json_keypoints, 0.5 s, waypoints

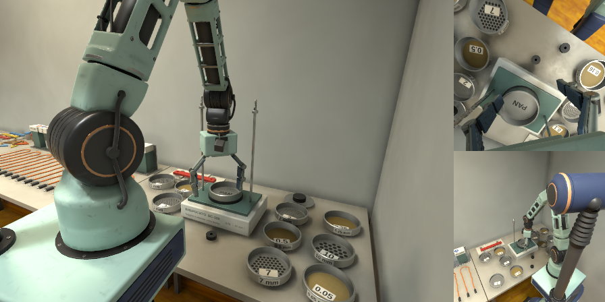R 394 -52 120, 0 0 -100, -63 78 0, 126. Base. Camera -240 -299 465, 90 31 -31, 33 -94 2
{"arm": {"points": [393.5, -52.4, 240.1, 439.5, -109.5, 120.2, 347.8, 4.5, 120.1]}, "base": [0.0, 0.0, 0.000]}

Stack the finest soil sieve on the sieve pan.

{"arm": {"points": [305.5, -215.5, 211.7, 350.7, -272.3, 91.4, 259.0, -158.2, 92.1]}}
